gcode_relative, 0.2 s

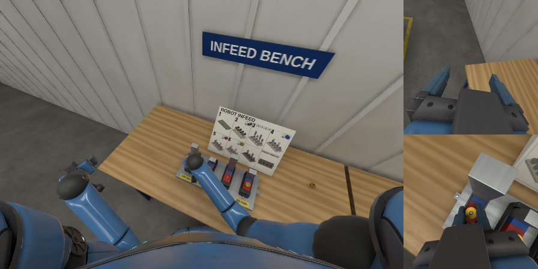R 501 48 85, 48 13 -87, 24 -97 0, 27. L 392 507 265, 59 55 -60, 71 -70 5, 94. Base. Camera 104 -2 851, 61 -2 -79, -3 -100 0

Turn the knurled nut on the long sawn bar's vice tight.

T1 G91 G1 X0.1 Y0.3 Z0.0 A-0.2 B0.2 C-22.0 S0.3
